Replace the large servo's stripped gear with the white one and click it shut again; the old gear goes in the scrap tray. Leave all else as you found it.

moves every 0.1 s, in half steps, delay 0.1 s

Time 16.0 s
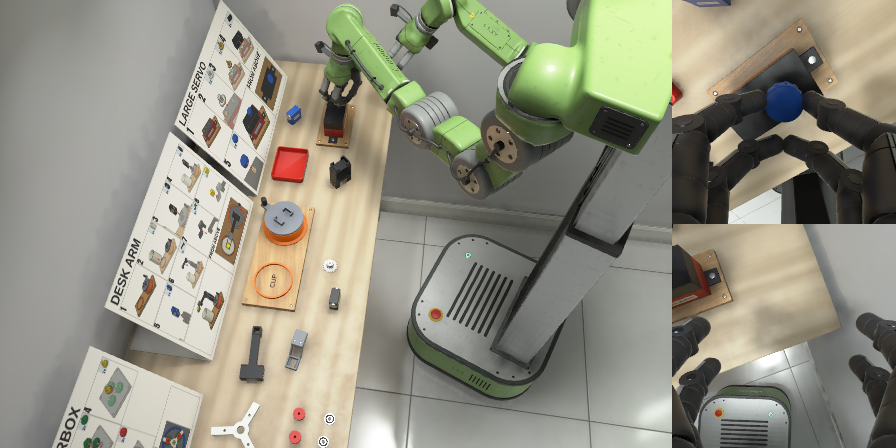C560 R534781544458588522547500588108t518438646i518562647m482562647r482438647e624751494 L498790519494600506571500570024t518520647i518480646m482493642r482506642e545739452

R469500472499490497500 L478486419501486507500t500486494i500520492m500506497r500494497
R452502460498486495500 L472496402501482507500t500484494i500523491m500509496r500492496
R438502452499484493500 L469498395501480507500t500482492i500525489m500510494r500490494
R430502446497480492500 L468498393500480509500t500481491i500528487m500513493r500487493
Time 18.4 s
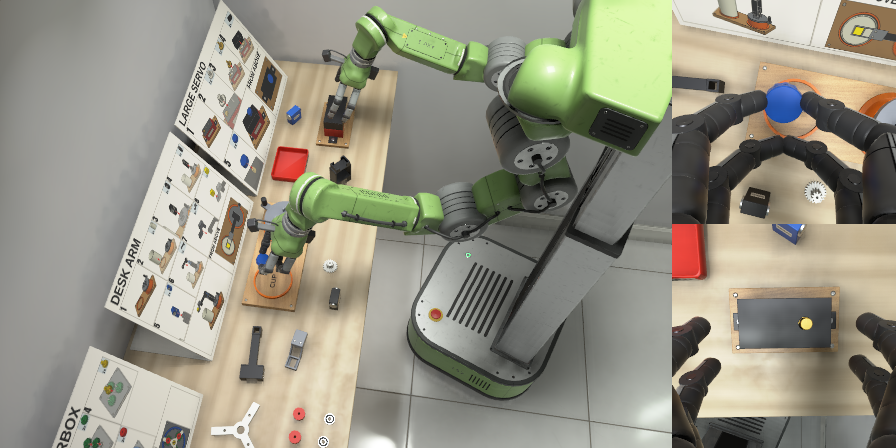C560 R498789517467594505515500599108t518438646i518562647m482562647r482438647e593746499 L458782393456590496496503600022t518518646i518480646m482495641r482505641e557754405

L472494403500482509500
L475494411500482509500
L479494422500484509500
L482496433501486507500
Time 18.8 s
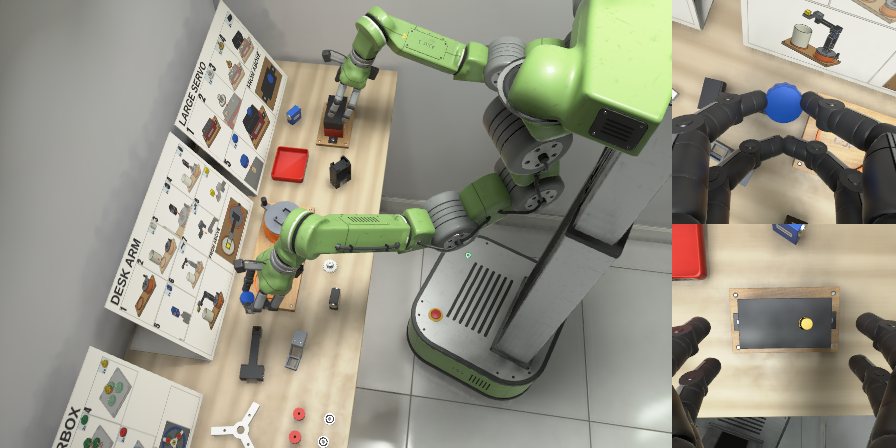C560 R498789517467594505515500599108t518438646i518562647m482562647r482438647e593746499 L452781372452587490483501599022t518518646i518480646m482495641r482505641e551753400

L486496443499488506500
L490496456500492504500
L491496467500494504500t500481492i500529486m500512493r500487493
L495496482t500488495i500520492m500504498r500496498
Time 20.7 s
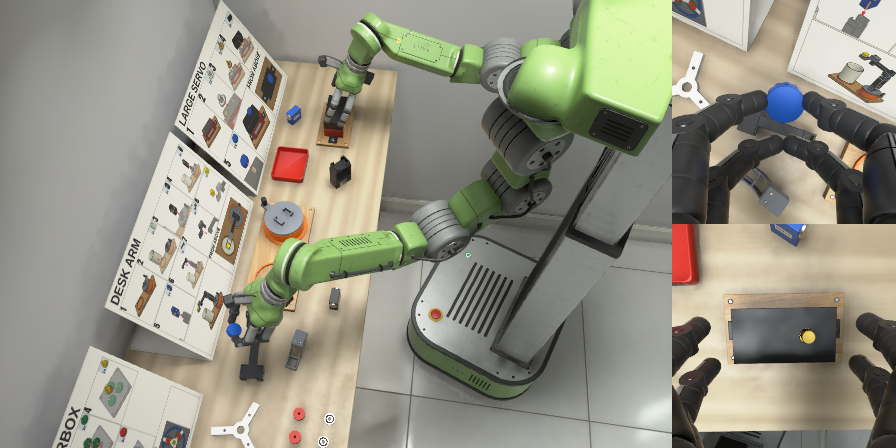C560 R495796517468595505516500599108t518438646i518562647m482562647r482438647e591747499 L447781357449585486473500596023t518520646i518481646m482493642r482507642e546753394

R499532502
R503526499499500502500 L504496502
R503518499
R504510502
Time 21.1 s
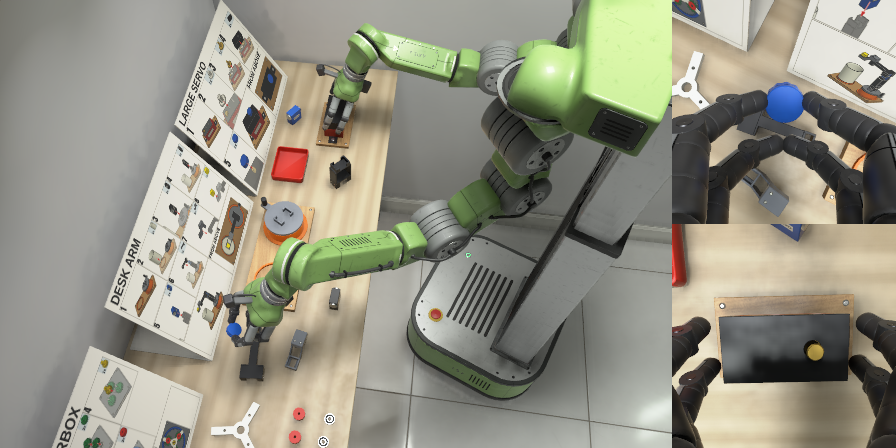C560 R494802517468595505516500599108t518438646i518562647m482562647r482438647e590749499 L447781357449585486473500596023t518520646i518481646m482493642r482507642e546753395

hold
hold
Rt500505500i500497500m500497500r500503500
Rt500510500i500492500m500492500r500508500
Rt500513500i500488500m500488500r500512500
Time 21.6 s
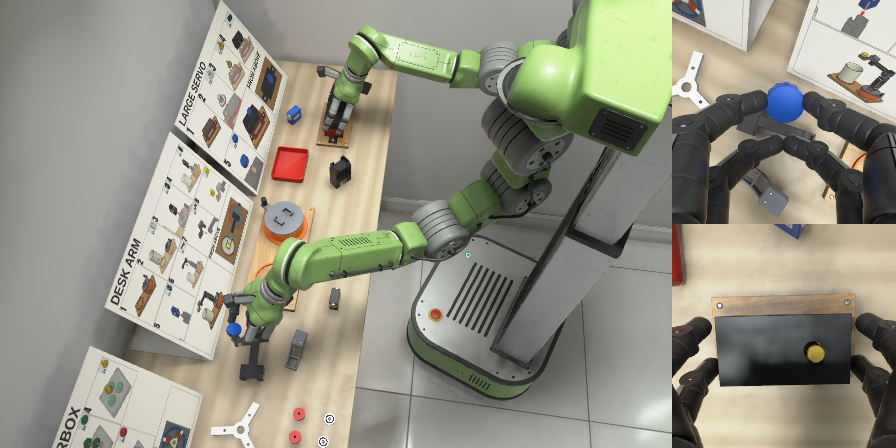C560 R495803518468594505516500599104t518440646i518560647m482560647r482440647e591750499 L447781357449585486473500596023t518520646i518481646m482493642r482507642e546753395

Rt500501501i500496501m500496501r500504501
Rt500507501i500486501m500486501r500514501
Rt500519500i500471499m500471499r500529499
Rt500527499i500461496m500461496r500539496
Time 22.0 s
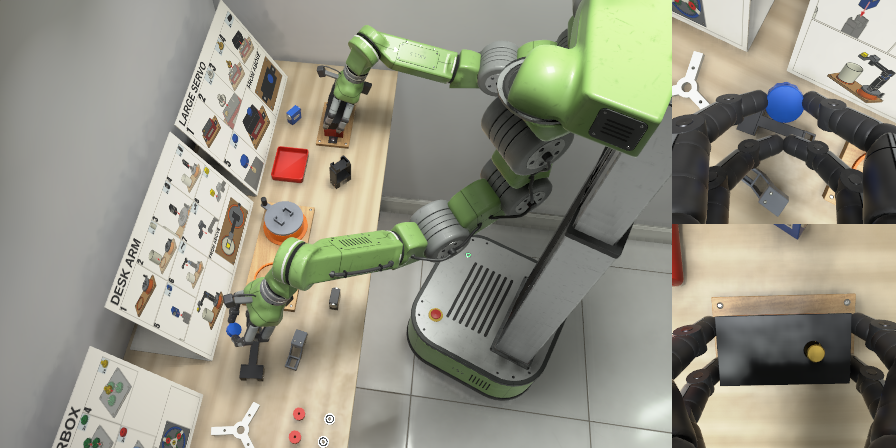C560 R495803518468594505516500599092t518446647i518554647m482554647r482446647e591750499 L447781357449585486473500596023t518520646i518481646m482493642r482507642e546753395

Rr500539496
hold
Rt500525498
Rm500462496
Ri500462496
R502496501
R502492501
R502490501
R502488501
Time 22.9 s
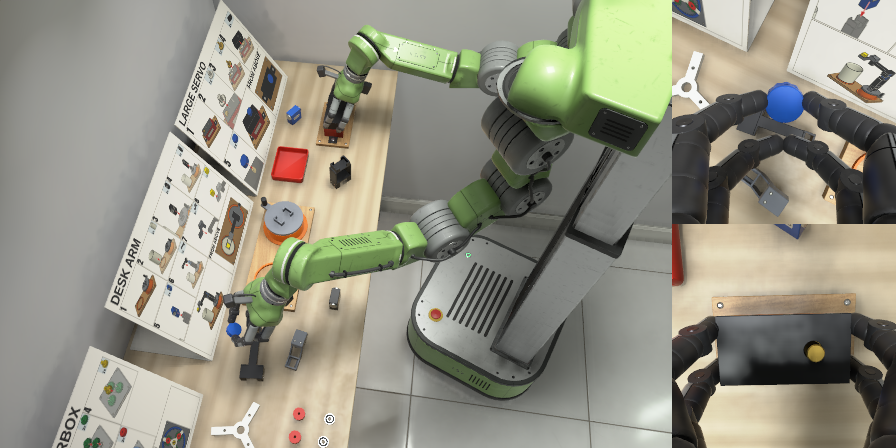C560 R495803518468595505516500599089t518447647i518553647m482553647r482447647e591750499 L447781357449585486473500596023t518520646i518481646m482493642r482507642e546753395

R502484501
R502480501
R505484498
R503484499
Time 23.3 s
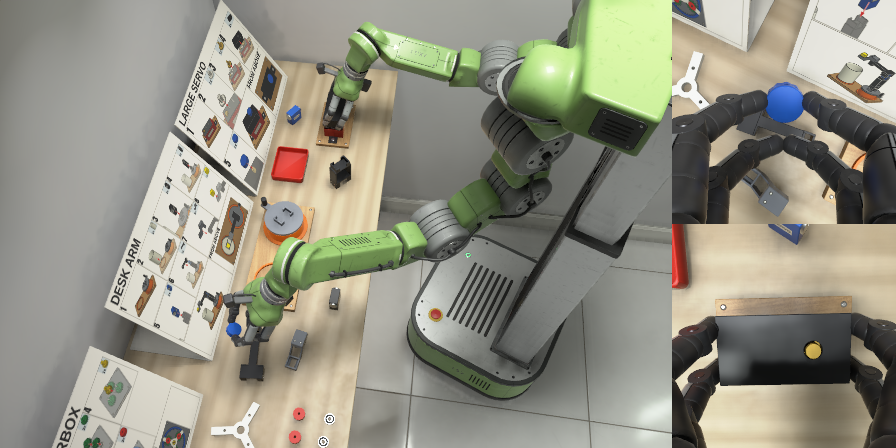C560 R494801518467594505516500599089t518447647i518553647m482553647r482447647e591749499 L447780357449585486473500596023t518520646i518481646m482493642r482507642e547752395

R502478501
R502472501
R504468502
R504470500
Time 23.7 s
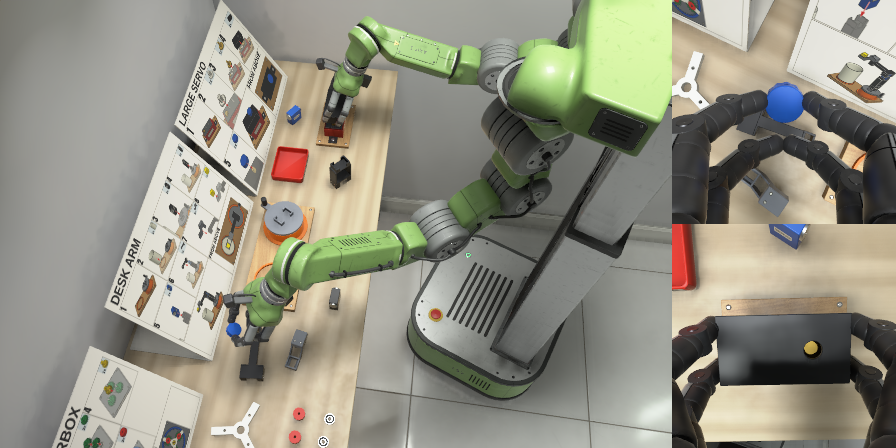C560 R494796518467594505516500599089t518447647i518553647m482553647r482447647e590747499 L447781357449585486473500596023t518520646i518481646m482493642r482507642e546752395

R502480501
hold
R502498501
hold
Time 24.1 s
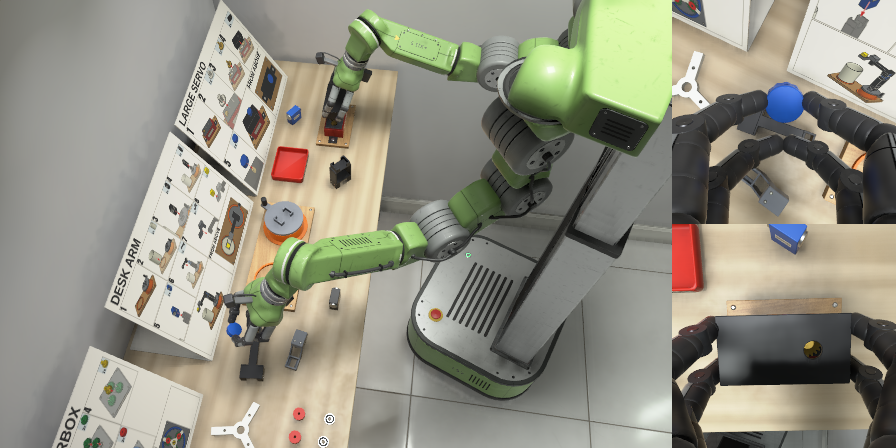C560 R494792518467594505516500599089t518447647i518553647m482553647r482447647e590746499 L447781357449585486473499596023t518520646i518481646m482493642r482507642e546753395

R506498501
R517490501
R534484502
R556488503501500498500
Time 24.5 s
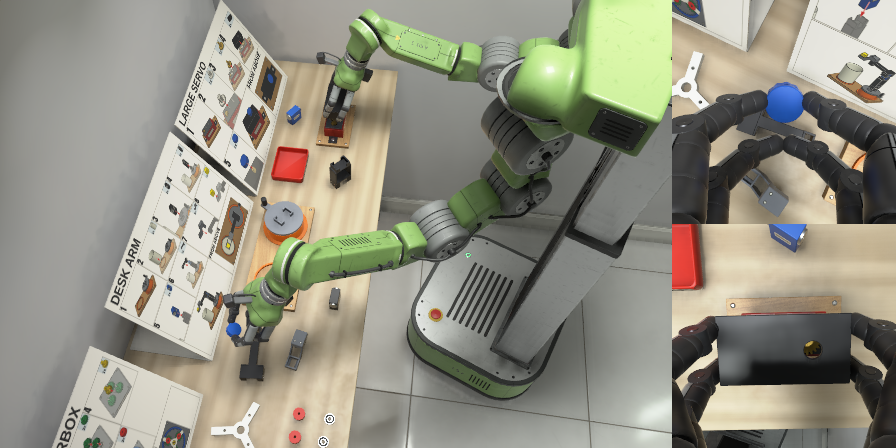C560 R496792518468594505516500599089t518447647i518553647m482553647r482447647e591746499 L447781357449585486473500596023t518520646i518481646m482493642r482507642e546753395

R574498506
R583514507499500497500e568510491 Le498502499
R581530506
R558550502499500497500
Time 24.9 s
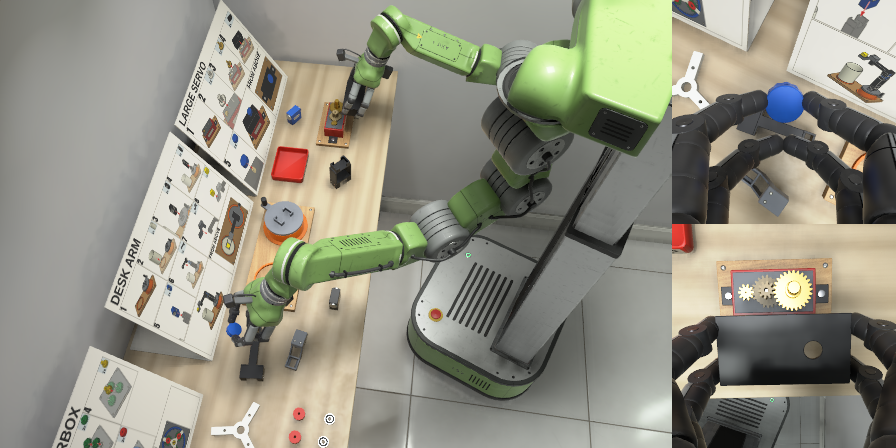C560 R510791519468595505516500599089t518447647i518553647m482553647r482447647e603748498 L447781357449585486473499596023t518520646i518481646m482493642r482507642e546753395

R534566502
R514566502
R505558502
R502546501
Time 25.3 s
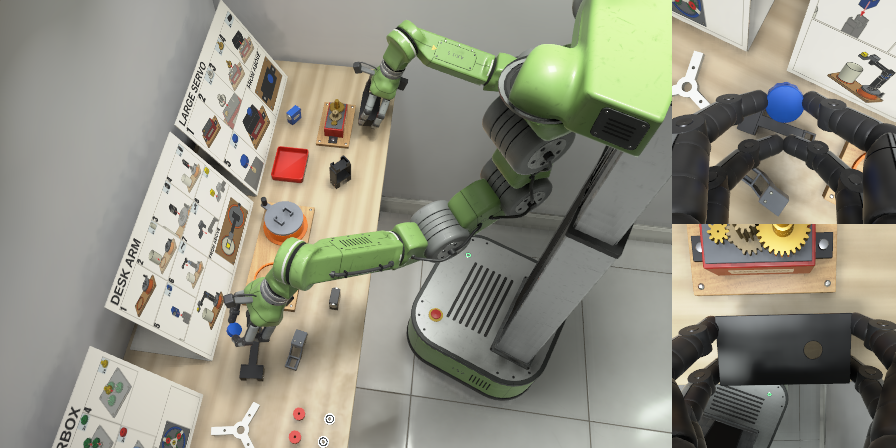C560 R518804519469595505516500599089t518447647i518553647m482553647r482447647e611753496 L447781357449585486473499596023t518520646i518481646m482493642r482507642e546753394

R503538499
R503528499
R504520500t500518500i500471498m500471498r500529498
Rt500506501i500490501m500490501r500510501
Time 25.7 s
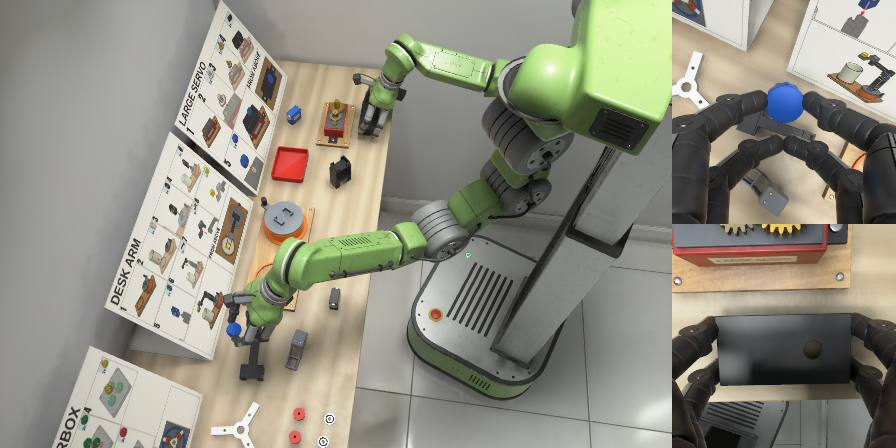C560 R518813519470595505516500599089t518447647i518553647m482553647r482447647e611755496 L447781357449585486473500596023t518520646i518481646m482493642r482507642e546753395

R502502501t500499500i500501500m500501500r500499500
Rt500499500i500501500m500501500r500499500
Rt500499500i500502500m500502500r500498500
Rt500498500i500502500m500502500r500498500
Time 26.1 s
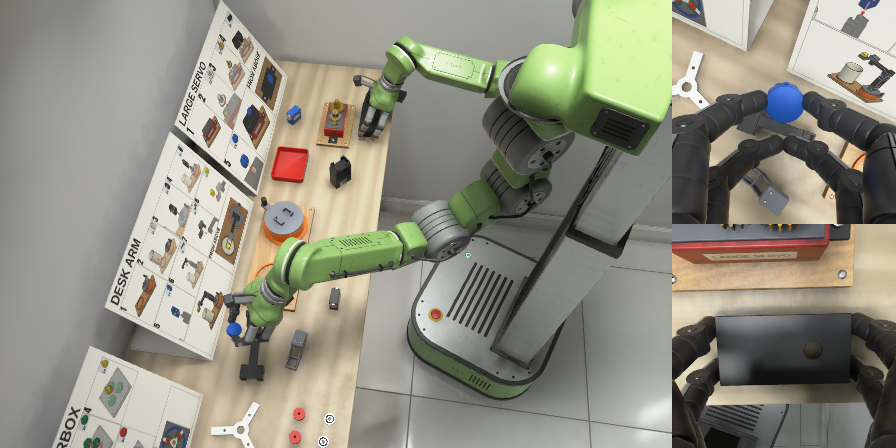C560 R518814519469595505516500599094t518445647i518555647m482555647r482445647e612756496 L447781357449585486473499596023t518520646i518481646m482493642r482507642e546753394

Rt500493500i500505500m500505500r500494500
Rt500493500i500507500m500509500r500490500
Ri500505499m500509499r500489499
Rm500504500r500491499
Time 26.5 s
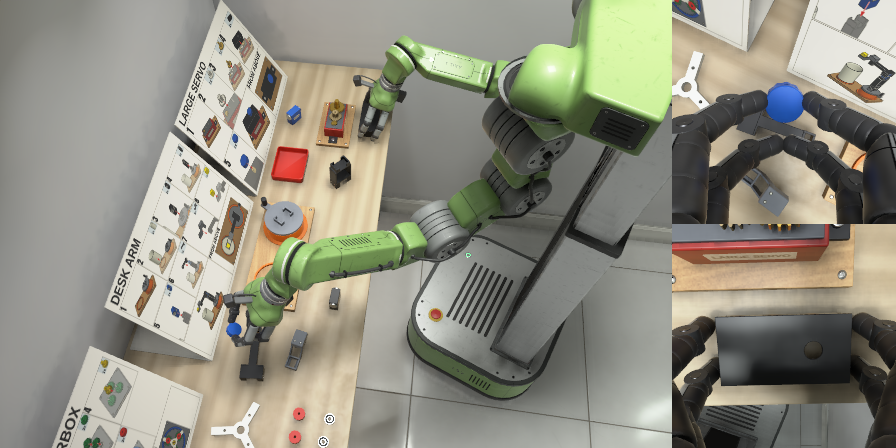C560 R518814519469595505516500599104t518439647i518560647m482560647r482441647e612756496 L447781357449585486473500596023t518520646i518481646m482493642r482507642e546753394

Rr500494499
Rt500500499r500499499
Rm500500499r500504500
Rm500499499r500505500
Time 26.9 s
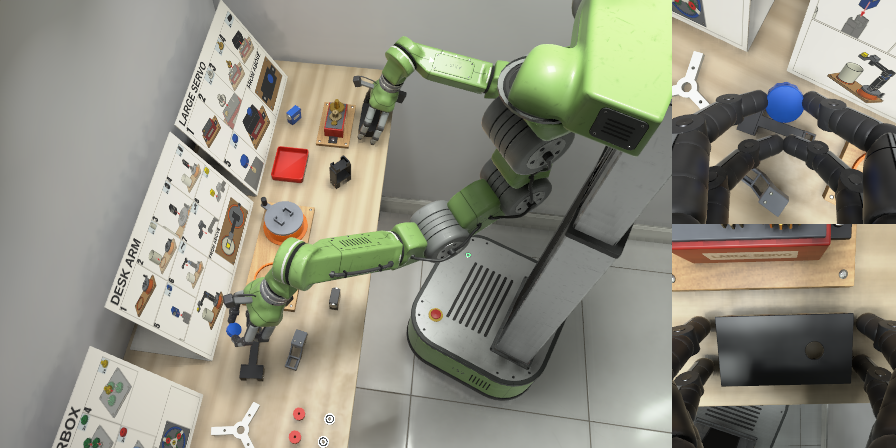C560 R518814519470595505516500599108t518438647i518562646m482564647r482433646e612756496 L447781357449585486473500596023t518520646i518481646m482493642r482507642e546753394

hold
R502494501t500502500i500496500m500497500r500504500
R502474501t500508500i500490500m500492500r500508500
R502450501t500511500i500487500m500487500r500513500
R502428501t500509500i500487500m500487500r500513500
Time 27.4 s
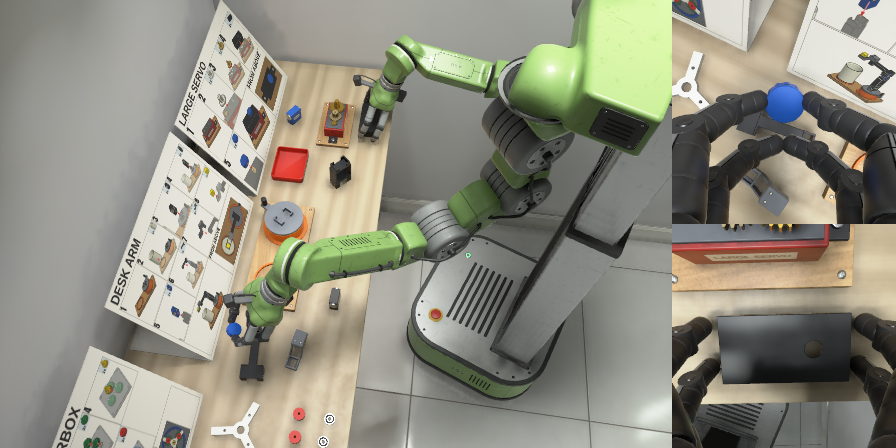C560 R518812519469595505516500599102t518440646i518558646m482561646r482439646e612755496 L447781357449585486473500596023t518520646i518481646m482493642r482507642e546753394

R495414502501502503500t500506500i500487500m500487500r500513500
R473414505503508508500t500504500i500487500m500487500r500513500
R452428509505514513500t500505500i500487500m500487500r500513500
R439452509505518518500t500507500i500488500m500487500r500513500
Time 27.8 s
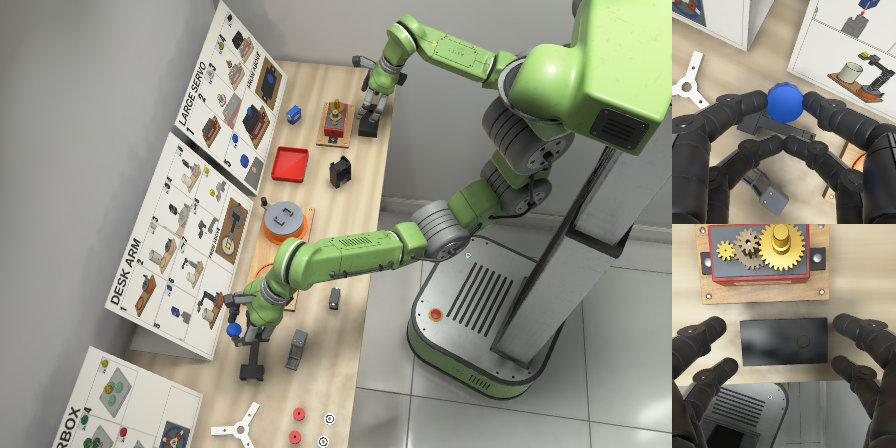C560 R515795519467594507519500598076t518450646i518542646m482545646r482455646e610751496 L447781357449585486473499596023t518520646i518481646m482493642r482507642e546753394

R436476510504520520500t500509500i500488500m500488500r500512500
R443486509504518520500t500509500i500488500m500488500r500512500
R453488507505514518500t500511500i500489500m500489500r500512500
R464490506504512515500t500512500i500496500m500490500r500510500
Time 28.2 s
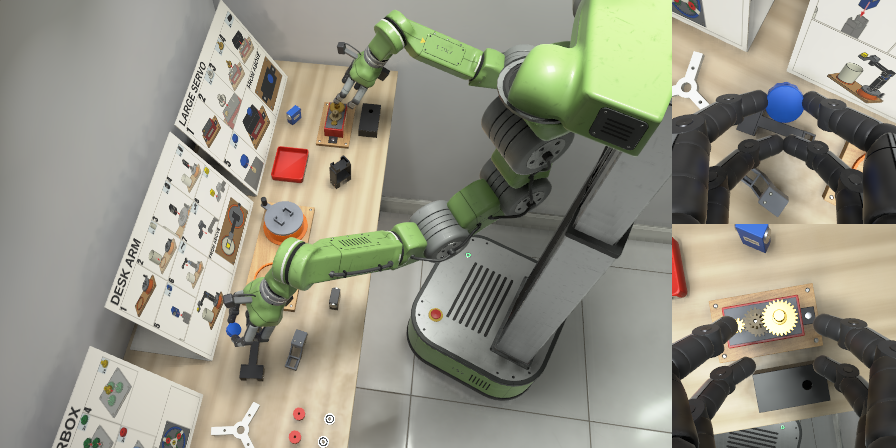C560 R501788522457589515532499595052t518460646i518528646m482530646r482470646e602751497 L447781357449585486473500596023t518520646i518481646m482493642r482507642e546753395

R473494505503508512500t500512500i500496500m500496500r500504500
R488496503501504507500t500512500m500497500r500503500
R497498501t500502499i500494499m500495499r500505499
Rt500509497i500483495m500483495r500517495
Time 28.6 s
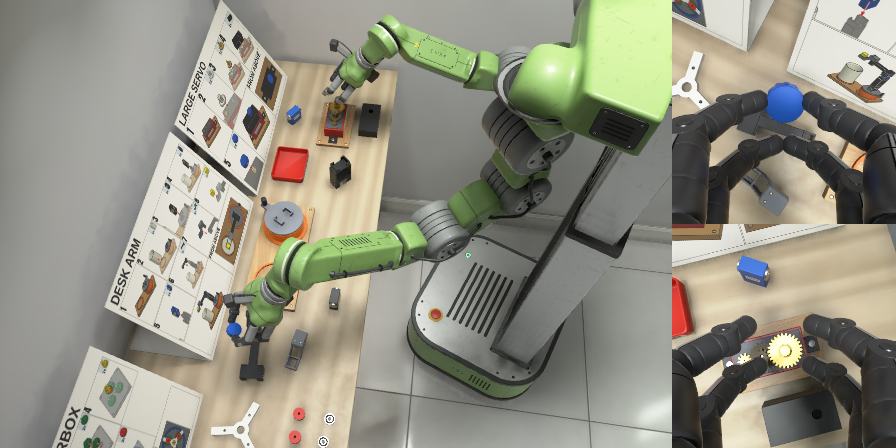C560 R495787523451585520538500592031t518474646i518522646m482522646r482478646e600752497 L447781357449585486473500596023t518520646i518481646m482493642r482507642e546753395

Rt500503500i500500501m500500501r500500501
Rt500507499i500493498m500493498r500507498
R499506502t500498502i500509503m500508503r500492503
R490518507t500499501
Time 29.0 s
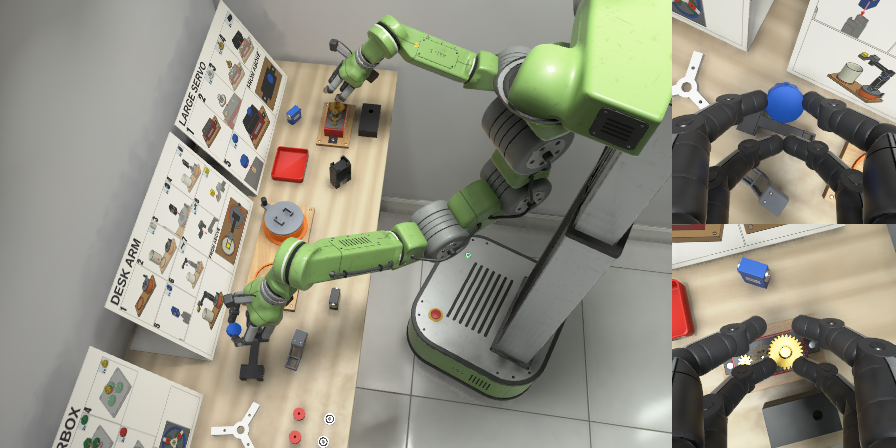C560 R495787523451585520538500592018t518481645i518515645m482515645r482485645e600752497 L447781357449585486473500596023t518520646i518481646m482493642r482507642e546753395

R488530508i500507502
R490536507
R498534504
R502524501
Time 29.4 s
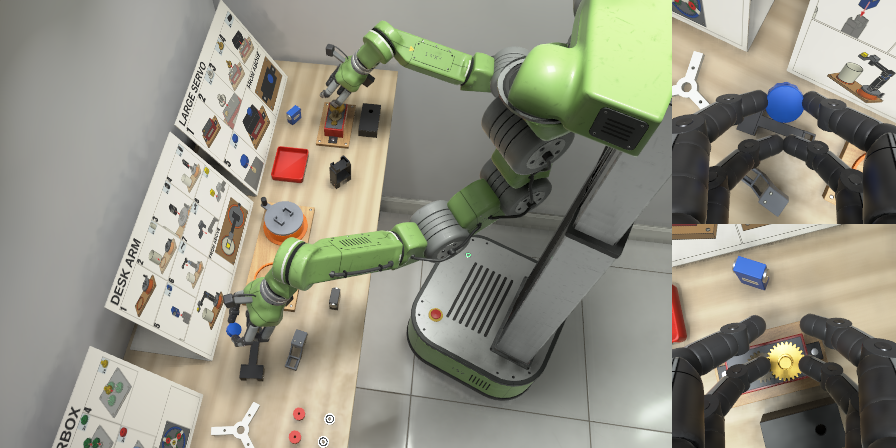C560 R492793524451585520538500592024t518479646i518520647m482520647r482481647e598753497 L447781357449585486473500596023t518520646i518481646m482493642r482507642e546753395

R504516500
R504506500502500501500
hold
R502500501
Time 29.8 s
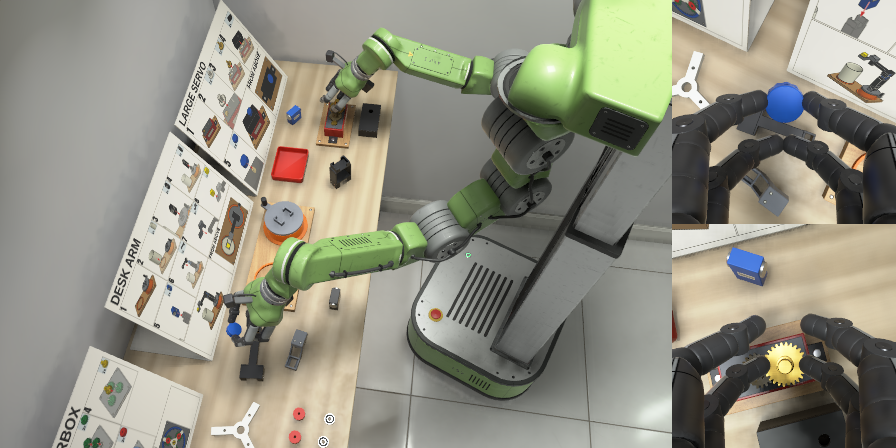C560 R492797524451585520538500592025t518479646i518520647m482520647r482480647e598754497 L447781357449585486473500596023t518520646i518481646m482493642r482507642e546753395

Rt500504500i500495500m500494500r500506500
hold
Rt500504501i500494500m500494500r500506500
Rt500504501i500494500m500494500r500506500
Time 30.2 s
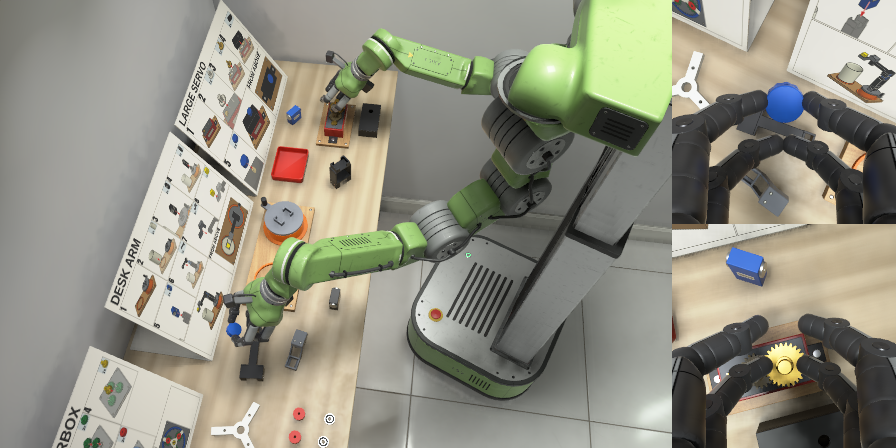C560 R492797524451585521538500592019t518482646i518517647m482516647r482484647e598754497 L447781357449585486473500596023t518520646i518481646m482493642r482507642e546753395

Rt500505500i500494500m500494500r500506500
Rt500506500i500494500m500494500r500506500
Rt500506499i500494499m500499499r500501499
Rt500506500i500494500
